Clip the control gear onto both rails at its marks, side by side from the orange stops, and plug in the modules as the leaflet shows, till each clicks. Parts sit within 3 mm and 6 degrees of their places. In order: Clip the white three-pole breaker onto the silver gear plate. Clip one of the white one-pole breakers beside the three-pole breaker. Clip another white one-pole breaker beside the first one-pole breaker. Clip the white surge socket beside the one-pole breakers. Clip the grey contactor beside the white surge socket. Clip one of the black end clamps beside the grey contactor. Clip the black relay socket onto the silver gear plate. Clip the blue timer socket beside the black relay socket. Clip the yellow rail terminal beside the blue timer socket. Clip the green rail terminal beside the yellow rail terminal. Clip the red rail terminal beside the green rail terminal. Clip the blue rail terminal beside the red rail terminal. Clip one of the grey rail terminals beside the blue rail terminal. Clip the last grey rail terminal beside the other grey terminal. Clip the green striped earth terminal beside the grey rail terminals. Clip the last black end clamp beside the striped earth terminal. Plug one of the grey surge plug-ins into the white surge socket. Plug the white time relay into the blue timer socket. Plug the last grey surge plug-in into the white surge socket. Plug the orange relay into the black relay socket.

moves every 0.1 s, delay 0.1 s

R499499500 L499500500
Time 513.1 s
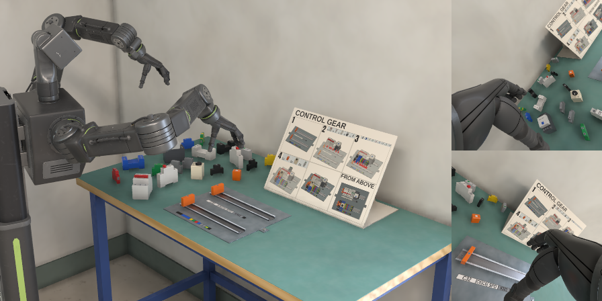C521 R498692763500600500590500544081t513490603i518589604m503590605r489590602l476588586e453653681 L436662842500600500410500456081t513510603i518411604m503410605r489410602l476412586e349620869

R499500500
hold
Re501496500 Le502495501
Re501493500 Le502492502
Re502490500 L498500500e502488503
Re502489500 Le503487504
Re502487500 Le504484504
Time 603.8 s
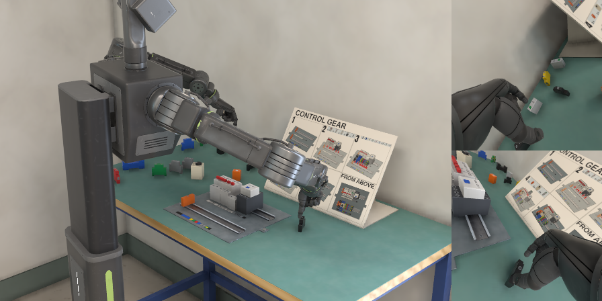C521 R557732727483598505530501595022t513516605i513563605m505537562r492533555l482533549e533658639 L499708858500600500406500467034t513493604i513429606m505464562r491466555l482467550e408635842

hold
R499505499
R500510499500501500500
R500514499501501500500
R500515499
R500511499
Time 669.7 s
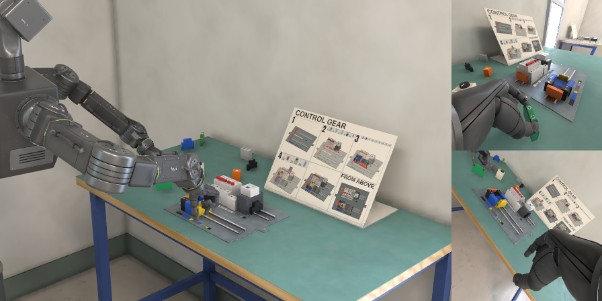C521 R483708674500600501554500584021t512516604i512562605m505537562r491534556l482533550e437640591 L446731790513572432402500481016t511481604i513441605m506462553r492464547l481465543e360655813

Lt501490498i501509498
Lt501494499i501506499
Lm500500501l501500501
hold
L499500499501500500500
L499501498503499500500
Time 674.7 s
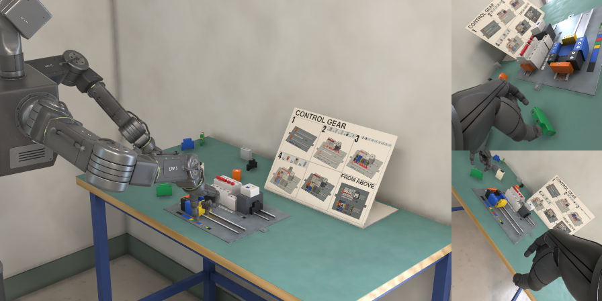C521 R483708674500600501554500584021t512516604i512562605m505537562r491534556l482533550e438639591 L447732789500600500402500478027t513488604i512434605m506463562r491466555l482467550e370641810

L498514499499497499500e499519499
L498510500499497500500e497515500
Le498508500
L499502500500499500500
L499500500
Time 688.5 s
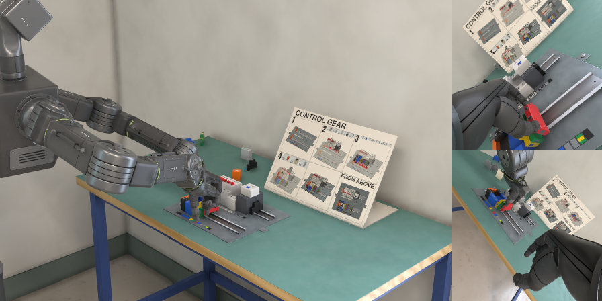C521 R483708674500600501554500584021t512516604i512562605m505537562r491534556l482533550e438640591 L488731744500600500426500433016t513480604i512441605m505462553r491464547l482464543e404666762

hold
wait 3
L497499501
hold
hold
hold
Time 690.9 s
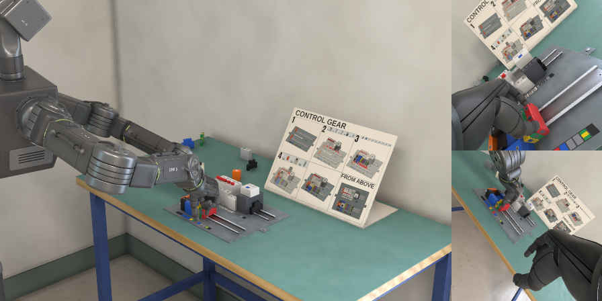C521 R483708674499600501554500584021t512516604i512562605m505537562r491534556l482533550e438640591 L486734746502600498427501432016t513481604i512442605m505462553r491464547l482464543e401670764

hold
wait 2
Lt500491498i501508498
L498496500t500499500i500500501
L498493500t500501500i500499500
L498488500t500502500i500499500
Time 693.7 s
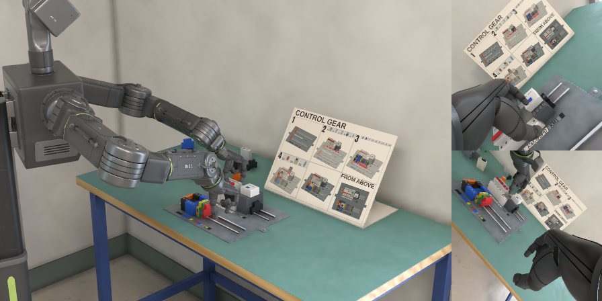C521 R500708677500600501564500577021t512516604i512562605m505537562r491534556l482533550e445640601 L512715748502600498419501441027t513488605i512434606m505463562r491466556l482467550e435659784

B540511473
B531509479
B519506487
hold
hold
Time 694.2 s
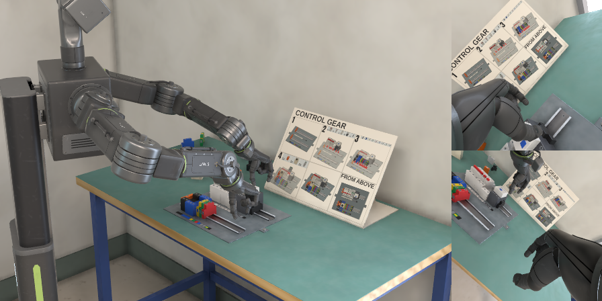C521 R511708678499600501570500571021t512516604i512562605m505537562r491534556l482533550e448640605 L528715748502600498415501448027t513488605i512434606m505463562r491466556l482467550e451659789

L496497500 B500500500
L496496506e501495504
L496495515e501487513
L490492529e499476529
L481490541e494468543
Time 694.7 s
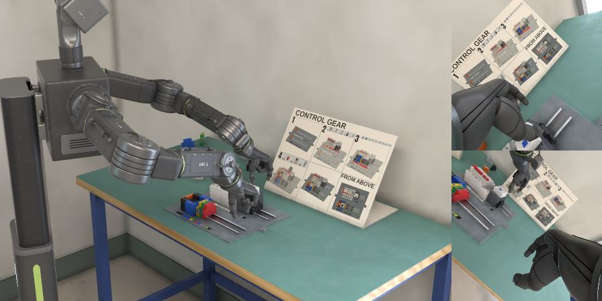C521 R510708677500600501570500571021t512516604i512562605m505537562r491534556l482533550e449640606 L526714751502600498415501448027t513488605i512434606m505463562r491466556l482467550e451656793

L472490556e485472556
L467493567500501501500e474483564
L464496575e465490567
L464499578e459494564
L464499579e454493560
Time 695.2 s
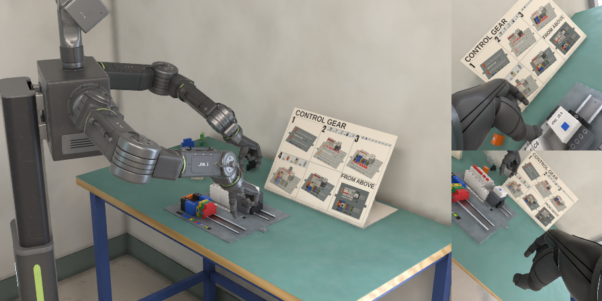C521 R510708677500600501570500571021t512516604i512562605m505537562r491534556l482533550e449640606 L516711773503600498414502449027t513488605i512434606m505463562r491466556l482467550e441648818

L464499579e449493556
L463499578501501501500e447493550
L463499578e446492544
L463500578e444491539
L464500578
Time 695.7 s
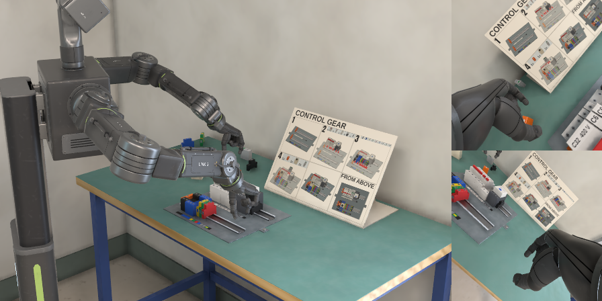C521 R510708677500600501570500571021t512516604i512562605m505537562r491534556l482533550e449640606 L502711805502600499414501450027t513488605i512434606m505463562r491466556l482467550e420645839

L464500578500501501500
L464499578
L464499578
L464499578e451492514
L464499577e455492510
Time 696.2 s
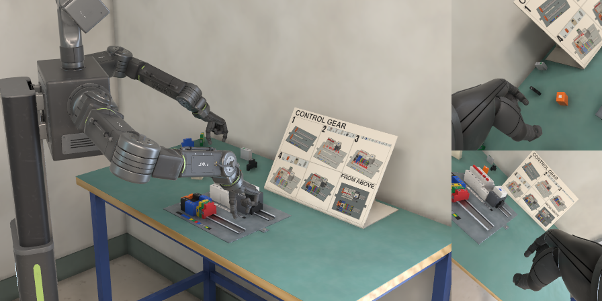C521 R510708677500600501570500571021t512516604i512562605m505537562r491534556l482533550e449640606 L488711836501600499413500451027t513488605i512434606m505463562r491466556l482467550e397643848

L464499577501500500500e460494507
L464499577e466494505
L465500578501501500500e472496503
L465503576
L466508574
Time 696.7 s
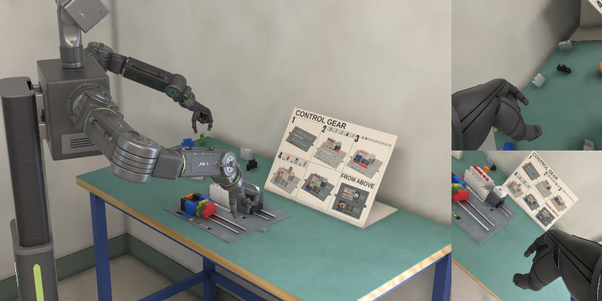C521 R510708677500600501570500571021t512516604i512562605m505537562r491534556l482533550e449640606 L475711867501600499413500451027t513488605i512434606m505463562r491466556l482467550e383640850

L467519570
L470528566501500500500
L474536557
L478539547
L485534533
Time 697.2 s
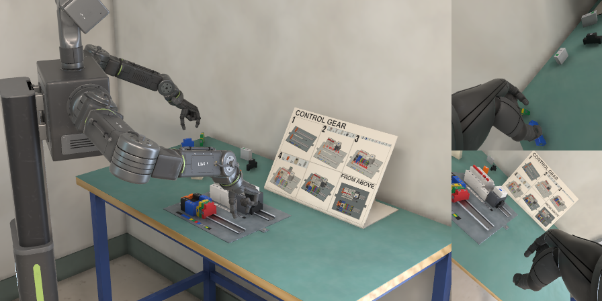C521 R510708678500600501570500571021t512516604i512562605m505537562r491534556l482533550e449641606 L462723896500600499412500452027t513488605i512434606m505463562r491466556l482467550e385646850

L490526520
L495515509501501500500
L497508503
hold
hold
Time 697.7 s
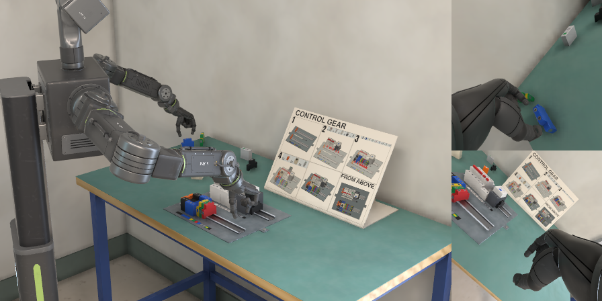C521 R510708678500600501570500571021t512516604i512562605m505537562r491534556l482533550e449640606 L459729901501600500412500452027t513488605i512434606m505463562r491466556l482467550e388652849

hold
hold
L501501497
L503504496
L504508495
L503512496
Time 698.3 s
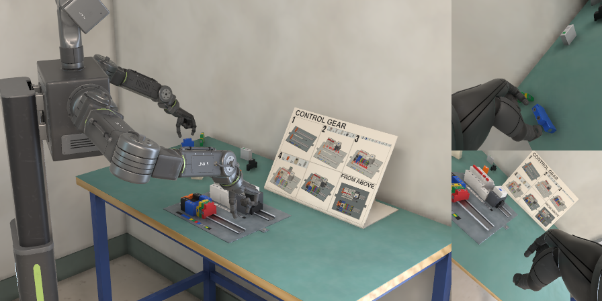C521 R510708678500600501570500571021t512516604i512562605m505537562r491534556l482533550e449641606 L460731901500600500412500452027t513488605i512434606m505463562r491466556l482467550e389652848

L501513497501500500500
L500511499
L500507499
hold
hold
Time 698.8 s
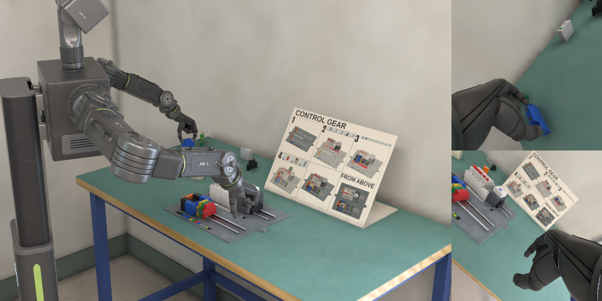C521 R510708678500600501570500571021t512516604i512562605m505537562r491534556l482533550e449641606 L461735900500600500412500453027t513488605i512434606m505463562r491466556l482467550e391655848

hold
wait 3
L500499498
L500499497
hold
hold
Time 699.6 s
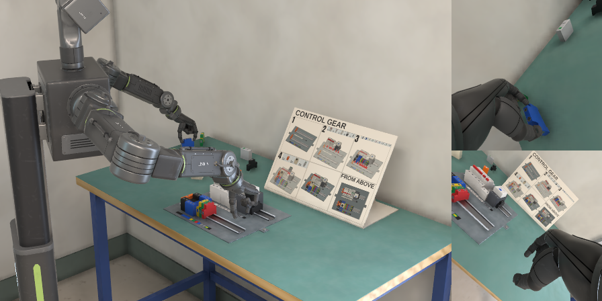C521 R510708678500600501570500571021t512516604i512562605m505537562r491534556l482533550e449641606 L461735900500600500412500452027t513488605i512434606m505463562r491466556l482467550e391655848

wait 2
Lt500494500i500506500
Lt500489500i500511500
Lt500488500i500511500
L499498499t500496499i501505499
L500494496t501492498i502510497m500500499r500500498l500500499
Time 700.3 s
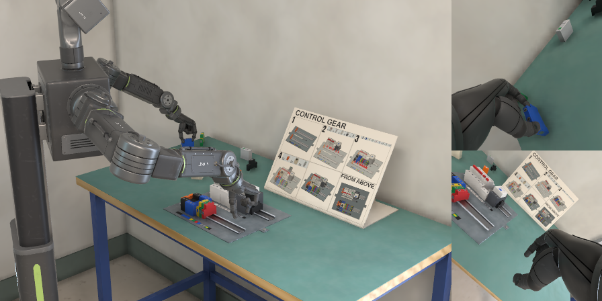C521 R510708678500600501570500571021t512516604i512562605m505537562r491534556l482533550e449641606 L461735900500600500412500452017t513481605i512440606m505463562r491466556l482467550e391655848

L501487492t501486496i502516495m500500497l500500498
L503475481500499500500t501483496r500500497e489473507
L504464469t501482496i502516496m500500497l501500498
L506454454499498500500m500500497r500500498l501500498
L508449443499498500500r500500498
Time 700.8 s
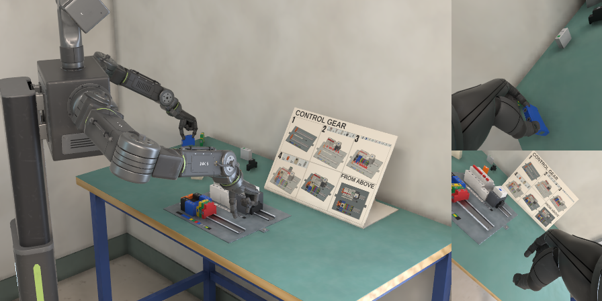C521 R510708678500600501570500571021t512516604i512562605m505537562r491534556l482533550e449640606 L463727894500600501412501452016t513481605i513442605m505463558r491466553l483467548e385645850

L510447436499497500500i502517495m500500497r500500498l500500498
L511448433500497500500
L512455429500497500500t501484496m500500498r500500498l500500498
L513464426500497500500
L514477421500496500500m500499498r500499498l500499498
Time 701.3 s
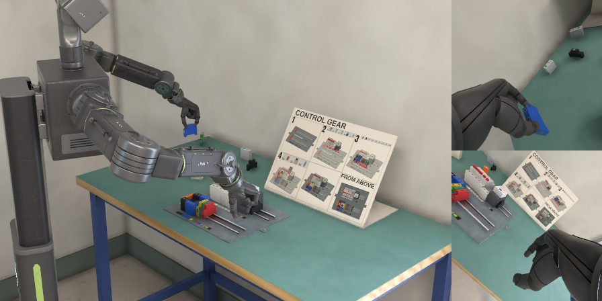C521 R510708678500600501570500571021t512516604i512562605m505537562r491534556l482533550e449640606 L467708868500600501414500449016t513481605i512442605m505463555r492466550l482467545e376638850

L515486418500496500500e523496501
L515494415499496500500e533496500
L515497414499497500500
L514499414499497500500r500499499l500499499
L514499414499497500500
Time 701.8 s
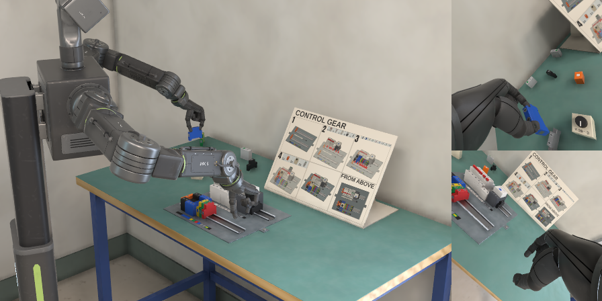C521 R510708677500600501570500571021t512516604i512562605m505537562r491534556l482533550e449640606 L473704835500600500417500444016t513481605i512442605m505462553r492465548l482466543e388637850

L514499414499496500500e567499485
Re501500500 L515499414499496500500e577488476
L515499414500496500500e585475464
L514499414500497500500e588466450
L514499415500497501500e585459438
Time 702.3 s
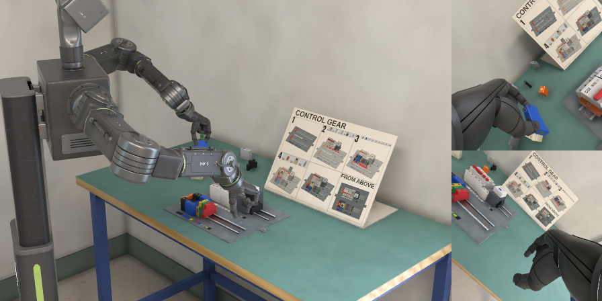C521 R510708677500600501570500571021t512516604i512562605m505537562r491534556l482533550e449640606 L480704797500600500421500439016t513481605i512442605m505462553r492465547l482465543e419632840

L513499416500497501500e580455422
L513499416500496500500e571457411
L513500417500496500500e559465406
L513506419500496500500e547482409
L512515423500497500500e537508422
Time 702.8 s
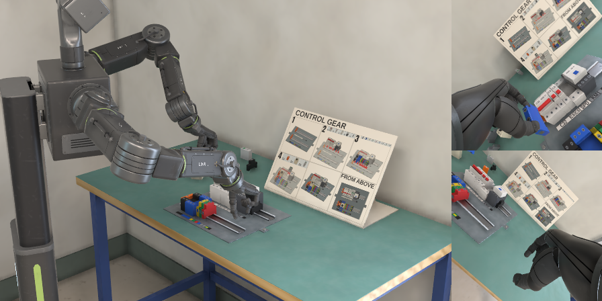C521 R510708677500600501570500571021t512516604i512562605m505537562r491534556l482533550e449640606 L486704763500600500424500435016t513481605i512442605m505462553r492465547l482465543e446617806

L510530433e529537440
L508544446499498499500e522557455
L505554464e514562471
L502557479e507561480
L499548490e502549489
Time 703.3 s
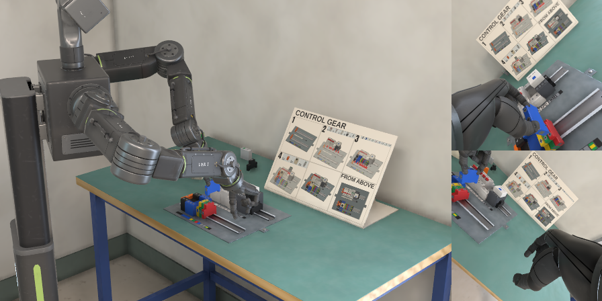C521 R510708677500600501570500571021t512516604i512562605m505537562r491534556l482533550e449640606 L490721742500600500426500433016t513481605i512442605m505462553r492465547l482465543e455635787

L498535496e499537496
L498521500
hold
hold
hold
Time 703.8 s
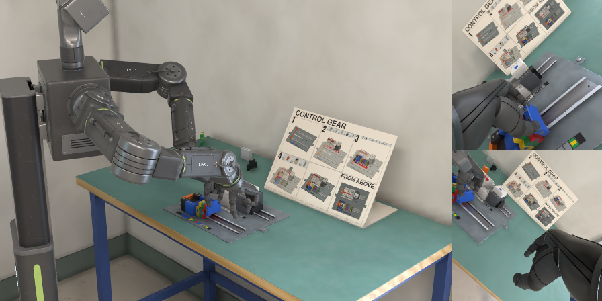C521 R510708677500600501570500571021t512516604i512562605m505537562r491534556l482533550e449640606 L490730741500600500426500433016t513481605i512442605m505462553r492465547l482465543e455645786

hold
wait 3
L498500502
hold
hold
hold
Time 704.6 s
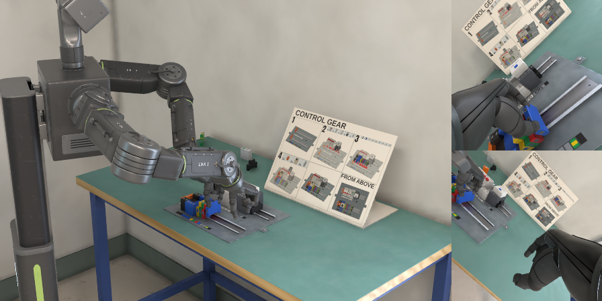C521 R510708677500600501570500571021t512516604i512562605m505537562r491534556l482533550e449640606 L490731742500600500426500433016t513481605i512442605m505462553r492465547l482465543e455645787

hold
L496501504501500501500
L494503507502500502500
L494505507
L496507505
L498508502
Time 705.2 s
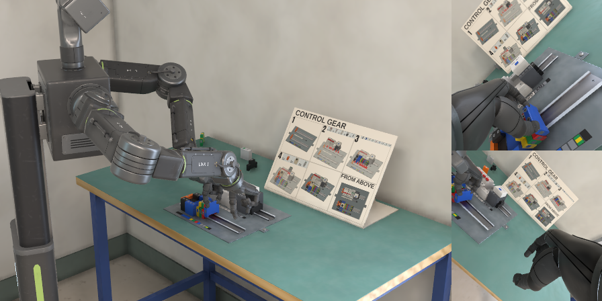C521 R510708677500600501570500571021t512516604i512562605m505537562r491534556l482533550e449640606 L488732743498600501426500433016t513481605i512442605m505462553r492465547l482465543e455646787

L498510501
L498512501
L498513501
L498513501
L498511501
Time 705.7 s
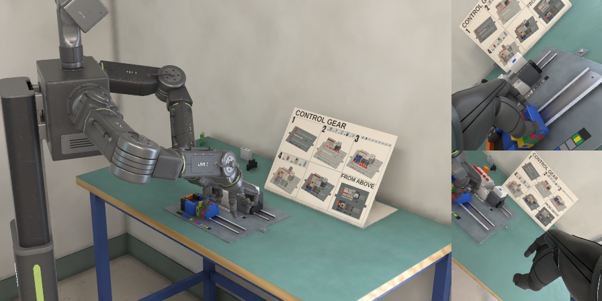C521 R509708677500600501570499571021t512516604i512562605m505537562r491534556l482533550e449640606 L488734743499600501426500433016t513481604i512442605m505462553r492465547l482465543e454648787

L499505501
L499498501
L499497501
hold
hold
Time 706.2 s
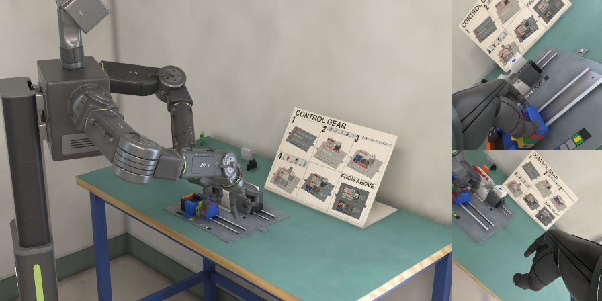C521 R510708677500600501570500571021t512516604i512562605m505537562r491534556l482533550e449640606 L489734743498600502426500433017t513481605i512442605m505462553r492465547l482465543e454648787

hold
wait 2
L498497500t500491498i501508498
L498496500t501500500i500501500e501495498
L498491501t500501500i500499500e502490497
L497485504500501500500t500502500i500499500
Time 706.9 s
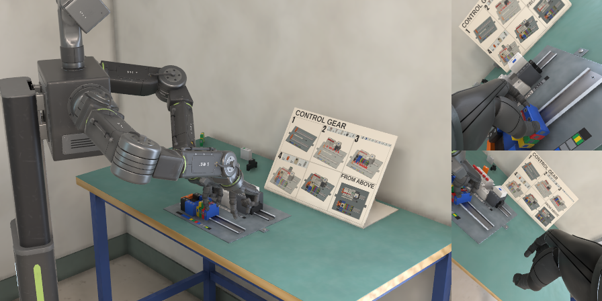C521 R510708677500600501570500571021t512516604i512562605m505537562r491534556l482533550e449640606 L489734743498600502426500433018t513482605i512441605m505462553r492465547l482465543e455646787

L495475511500503500500t500502500i500498500
L492466521500507500500t500503500i500497500m500500501r500500501l500500501e497465524
L487463535500512500500t499505500i500494500m500501504r500501504l500501503e491456536
L482465547500517500500m500500505r500501503l501502503e483454549
L478475558500520500500i501497500m500500505r500501505l500501503e474461560
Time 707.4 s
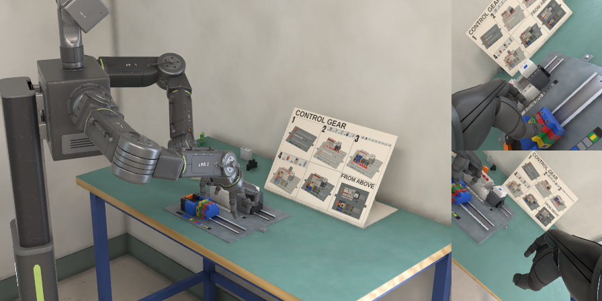C521 R510708677500600501570500571021t512516604i512562605m505537562r491534556l482533550e449640606 L485721752499600502419500442026t513487605i512435605m505463556r492466550l482466545e452633798

L475484563500523500500m500500505e466468565
L473492567500524501500m500501504r500500504e456480571
L473497567500524501500r500500502l500500501e443496578
L473499567500524501500r500500502l500500501e428509582
L473500567500524500500m500500501e414516579
